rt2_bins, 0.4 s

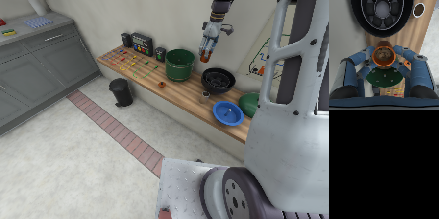R 893 52 221, 0 1 -100, -88 48 1, 39, tips 19 -28 146, 18 28 146, -18 20 145, -18 -21 145. Camera 247 199 559, 56 7 -82, 13 -99 0

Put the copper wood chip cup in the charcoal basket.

0 105 84 126 128 128 128 205 128 128 128 128 128 128 128 128 128 128 128 128
